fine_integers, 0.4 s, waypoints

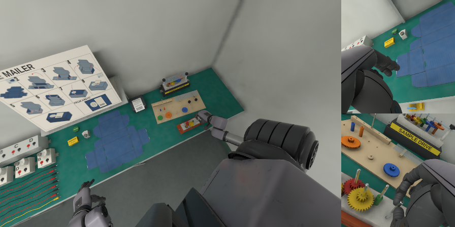R 224 -393 875, 7 13 -99, 92 -39 2, 0, tips 15 36 108, 21 53 110, 5 44 63, -12 43 55, -28 39 51. L 381 348 1005, 0 0 -100, -100 0 0, 96, tips 15 12 123, 26 -105 124, 5 -106 125, -16 -106 122, -40 -102 103. Base. Camera 197 -42 1729, 24 -27 -93, -74 -67 0
22376,-39286,87474,-25504,-17009,-2095,0,1466,3649,10809,2133,5255,11011,500,4447,6287,-1181,4312,5525,-2758,3938,5114,38098,34753,100528,-22212,22215,-6,9600,1501,1198,12309,2592,-10543,12444,500,-10619,12530,-1612,-10633,12168,-3972,-10203,10318,0,0,0

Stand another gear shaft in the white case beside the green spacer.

22372,-39290,87478,-25504,-17009,-2094,323,1576,3118,10820,2244,5967,11003,500,4447,6387,-1159,4231,5581,-2736,3946,5107,38097,34754,100529,-22207,22217,-8,9600,1501,1196,12309,2592,-10541,12444,500,-10618,12530,-1612,-10633,12168,-3972,-10202,10319,1,1,0
